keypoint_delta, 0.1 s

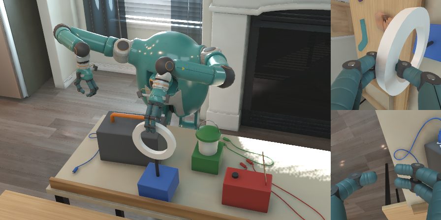R -415 995 1632, -4 100 -7, 83 0 -56, 25, tips 0 -21 130, 12 20 131, -12 20 130. L -75 849 1143, -23 77 -60, 29 64 71, 0, tips 0 14 143, 12 -3 146, -12 -3 145. Base. Camera 2019, -2 56 83, 100 3 0

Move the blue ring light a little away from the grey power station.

R500499501504501498496501503t500500500i500500500m500500500 L501504503498497498500503505t500473485i500524485m500520488 B500500500
